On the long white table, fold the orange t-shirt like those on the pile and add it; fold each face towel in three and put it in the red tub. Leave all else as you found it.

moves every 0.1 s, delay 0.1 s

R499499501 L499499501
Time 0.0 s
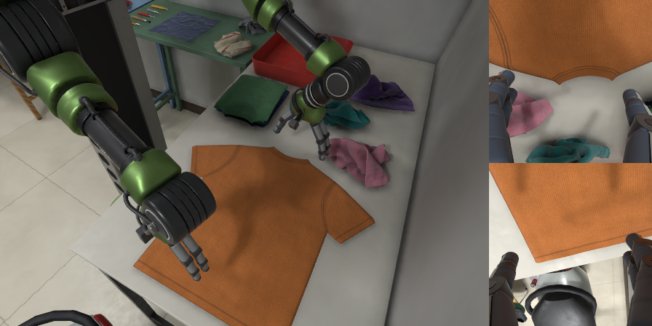C549 R465635316500600500578500438126t500425646i512574647m488574647e419549360 L539636393500600500422500562126t500575645i512426647m488426647e497541436

B504500500
B514500500
B526500500
B536500500
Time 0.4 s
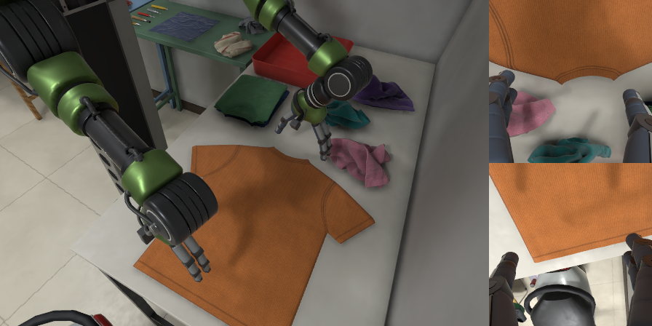C549 R467635315500600500578500438126t500425646i512574647m488574647e421549359 L540635392500600500422500562126t500575645i512426647m488426647e499541435

B541500500
B541500500
B533500500
B520500500
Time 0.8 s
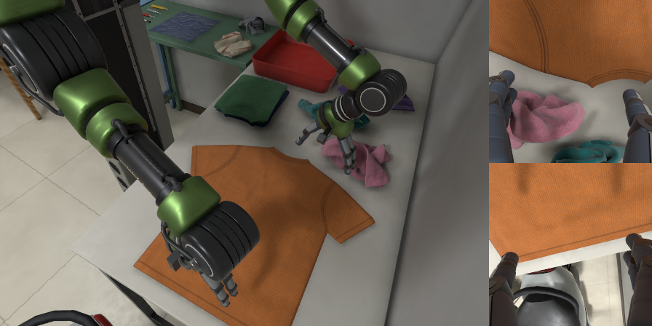C549 R481636303500600500578501438126t500425646i512574647m488574647e433549349 L555636381499600501422499562126t500575645i512426647m488426647e511540425

hold
hold
hold
hold
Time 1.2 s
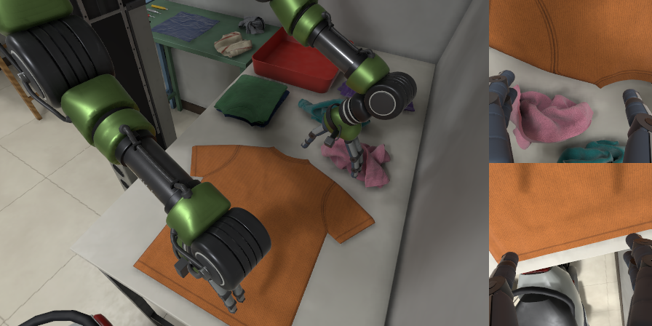C549 R482635303500600500578500438126t500425646i512574647m488574647e436550347 L556635380500600500422500562126t500575645i512426647m488426647e514542423

hold
hold
hold
hold
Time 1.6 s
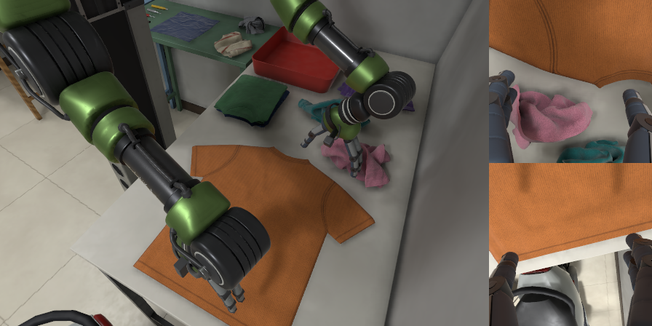C549 R483636302500600500578500438126t500425646i512574647m488574647e437549346 L557636379500600500422499562126t500575645i512426647m488426647e515540422

hold
hold
hold
hold
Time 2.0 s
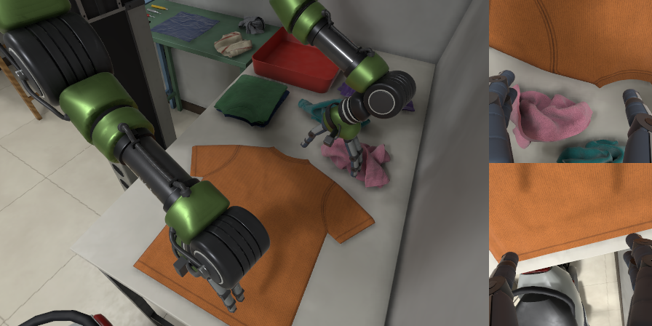C549 R483635302500600500578500438126t500425646i512574647m488574647e437549346 L556635380500600500422500562126t500575645i512426647m488426647e514541423

hold
R501500500500503500500t500506500i500494500m500494500 L500500500500503500500t500493500i500507500m500507500
R501499500500506500500t500512500i500488500m500488500 L499499500500506500500t500488500i500512500m500512500
R501499499500511500500 L498498500500511500500t500488500i500512500m500512500
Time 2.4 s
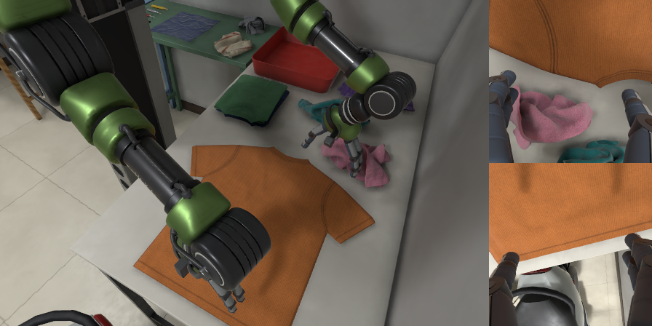C549 R483636302500600500578500437126t500428646i512570647m488570647e437549346 L557636379500600500423500563125t500572646i512430647m488430647e515541422

R503498498500514500500t500511499i500490499m500490499 L498498499500514500500t500489500i500511500m500511500
R504499497500518500500t500511500i500489500m500489500 L498498498500518500500t500489500i500511500m500511500
R506498496500520500500t500511500i500489500m500489500 L499498496500520500500t500489500i500511500m500511500
R507498496500523500500t500512500i500488500m500488500 L500498496500523500500t500489500i500511500m500511500
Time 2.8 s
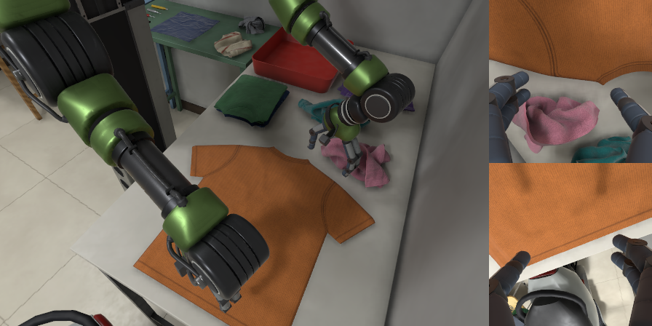C549 R484635301500600500566500425097t500443646i512556647m488556647e438548344 L556635379500600500434500575096t500557646i512444647m488444647e514540421

R507498496500524500500t500511500i500489500m500489500 L500498495500524500500t500489500i500511500m500511500
R507498495500525500500t500511500i500489500m500489500 L500498496500525500500t500489500i500511500m500511500
R507498495500525499500t500512500i500488500m500488500 L499498495500525499500t500489500i500511500m500511500
R507497495500525499500t500512500i500488500m500488500 L500497495500525499500t500489500i500512500m500512500
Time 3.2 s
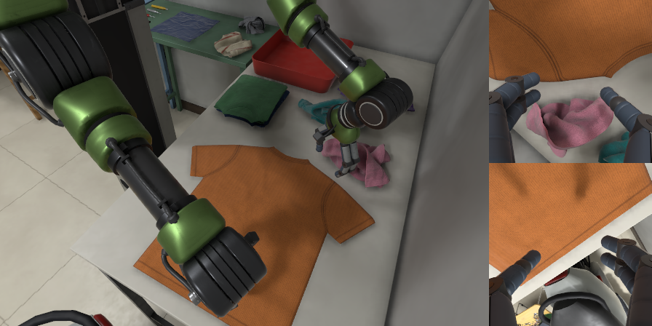C549 R487635299499600500544500410071t500456646i512543647m488543647e439547341 L556635377499600500456499590071t500544646i512457647m488457647e513540419

R508497496500525499500t500512500i500488500m500488500 L501497495500525499500t500489500i500512500m500512500
R508497495500524500500t500504500i500497500m500497500 L501497494500525500500t500499500i500501500m500501500
R508497495500524500500t500508498i500494499m500494499 L502497494500524500500t500491498i500507499m500507499
R508497495500525500500t500504500i500496500m500496500 L501497493500525500500t500496500i500504500m500504500
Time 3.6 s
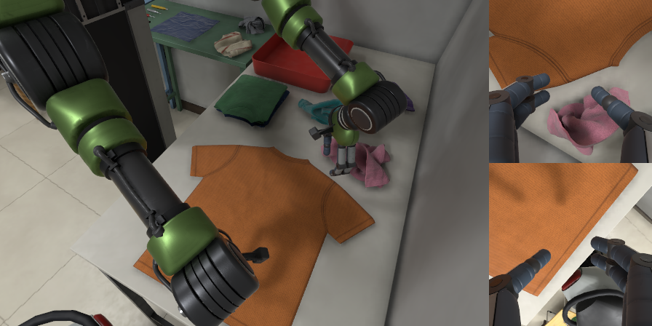C549 R489635297500600500517500402049t500467646i512533647m488533647e438546340 L557635375500600500483500599052t500535646i512466647m488466647e511540417

R508497495500525500500t500505500i500495500m500495500 L502496493500525500500t500492498i500507499m500507499
R508496495500525500500t500504500i500496500m500496500 L502496494500525500500t500483495i500514497m500514497
R508496495500525500500t500515496i500489497m500489497 L502496493500525500500t500497500i500503500m500503500
R508496495500525499500t500504499i500497499m500497499 L502496493500525500500t500503502i500499501m500499501
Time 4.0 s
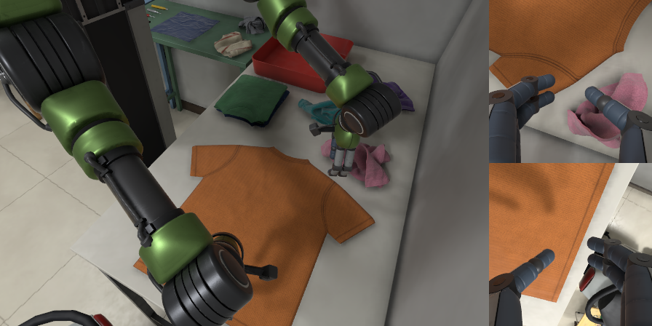C549 R492634295499600500489500401038t500473645i512528647m488528647e438546339 L558634372500600500511500599030t500523643i512476645m488476645e509541417

R509496495499525499500t500497501i500501501m500501501 L503496492499525499500t500508503
R509496495499525500500i500504502m500504502 L503496493499524499500
R509496495500525500500i500503501m500503501 L502496493500524500500
R509495495500525500500 L503495492500525500500
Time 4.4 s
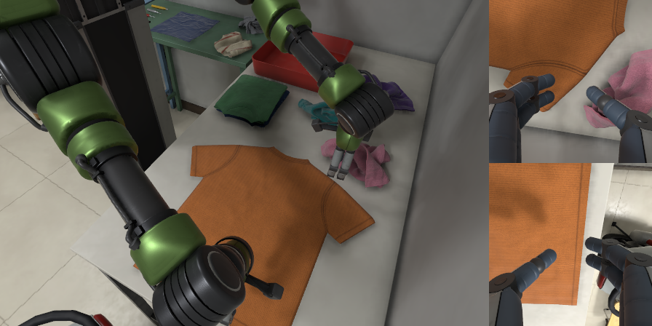C549 R495633293500600500462500408036t500473645i512526647m488526647e436546339 L559633369500600500538500592039t500528646i512473647m488473647e506542418

R509496495500524499500 L503495492500525500500
R509495495500524500500 L503495492500525499500
R509494495500525500500 L503495492500525499500
R509493495500525500500 L504493491500525500500
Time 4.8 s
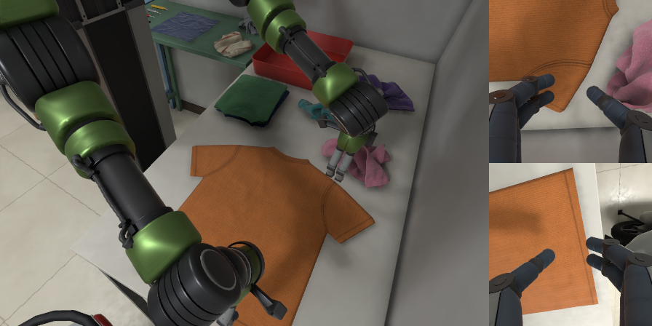C549 R499632291500600501438500422038t500472646i512527647m488527647e435547340 L560631366500600500562500578039t500529646i512473647m488473647e504544419

R509492495499525499500 L505492491499525500500
R509491495499525499500 L505491491499525500500
R510489494499525500500 L505490490499525500500
R510488494500525500500 L506488489500525499500
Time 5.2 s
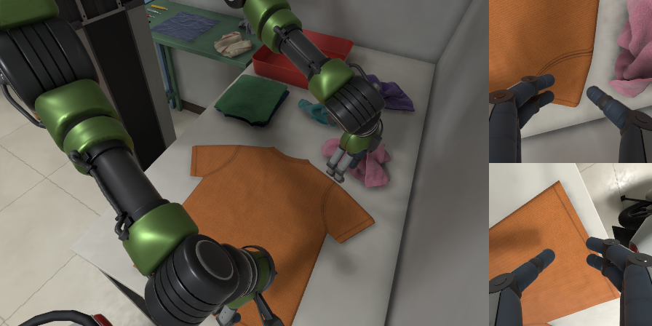C549 R502629289500600500418500442038t500472646i512527647m488527647e434549342 L562629363500600500582500558039t500529646i512473647m488473647e502545421

R510487494500524500500 L506487489500524500500
R510486494500524500500 L506486489500524500500
R510485494499525500500 L507485488500525500500
R511483494499525500500 L508484488500525500500
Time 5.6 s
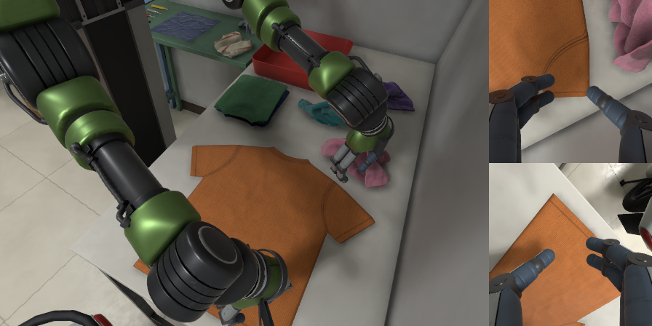C549 R505625287500600501406500467038t500472646i512527647m488527647e433550344 L564625359499600500594500533039t500529646i512473647m488473647e501546422

R511483494499525500500 L508483488499525499500
R511482494500525499500 L508482487499525500500
R511482494500525499500 L508481487499525500500
R511480494500525499500 L509480486500525500500
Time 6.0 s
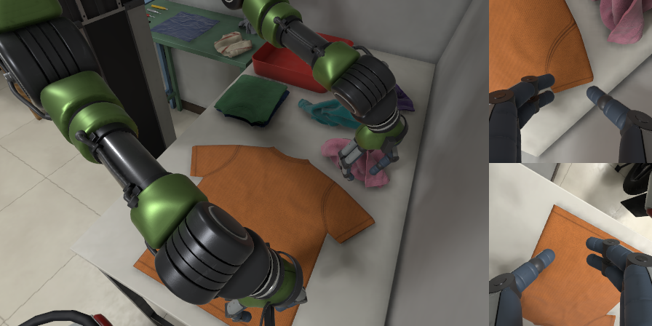C549 R509620285500600500400500495038t500472646i512527647m488527647e433550346 L566620355500600500600500505039t500529646i512473647m488473647e501547424

R511480494500524500500 L509480487500524500500
R511480494499524500500 L510480487500524499500
R511481494499523500500 L509481487499523499500
R509482495499521500500 L508482488499521500500
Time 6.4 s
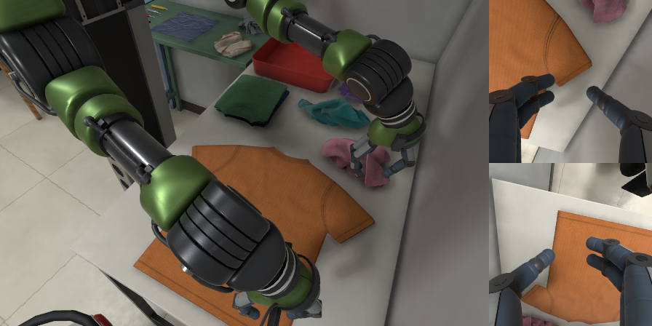C549 R513614282500600500403500522038t500472646i512527647m488527647e434550347 L570614350500600501597500477039t500529646i512473647m488473647e502546423

R508484495500519500500 L507484489499518500500
R507486497500515500500 L506487492500515500500
R505489497500512500500 L505489493500512500500
L503493496500508500500
